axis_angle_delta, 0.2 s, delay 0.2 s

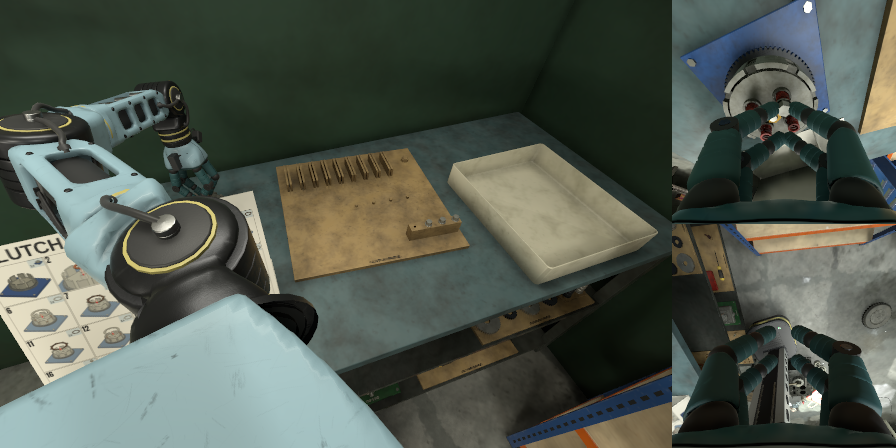R 434 -259 273, 0 0 -100, -30 -96 0, 15, tips 19 -16 131, 19 15 131, -19 16 131, -19 -16 131. L 106 704 118, -1 -21 -98, 82 -56 11, 7, tips 19 12 130, 19 -12 130, -19 -4 128, -19 6 128. Base. Head 58 49. Camera 93 68 638, 34 56 -75, 85 -52 0

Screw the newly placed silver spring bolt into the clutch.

right position: 0.0 0.0 0.0; thumb: 0.0 0.0 0.0; index: 0.0 0.0 0.0; ring: 0.0 0.0 0.0
left position: -0.7 1.7 0.0; rotation: 0.00 0.00 -1.00 66.4; gripper: 0.0; thumb: 0.0 -1.9 -0.9; index: 0.0 2.7 -1.5; middle: 0.0 2.1 -1.3; ring: 0.0 -2.0 -1.2
base: 0.0 0.0 0.0
head: -0.1 0.0
